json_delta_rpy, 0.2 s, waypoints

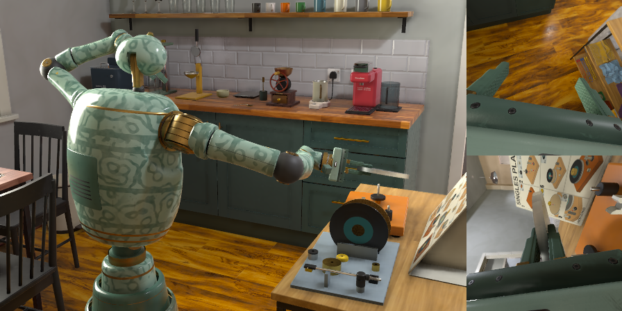R 599 -548 192, 52 -84 -12, -29 -4 -96, 13. L 411 320 442, 66 -16 -73, -24 -97 -1, 110. Base. Camera -886 -1412 724, 68 68 -28, 71 -71 -1

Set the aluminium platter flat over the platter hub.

{"right": {"position": {"x": 26.2, "y": 20.2, "z": -24.5}, "rotation": {"roll": 0.3, "pitch": -8.5, "yaw": -2.0}, "grip": 0.00}, "left": {"position": {"x": -0.4, "y": 0.7, "z": -0.1}, "rotation": {"roll": -0.1, "pitch": 0.0, "yaw": 0.0}}}
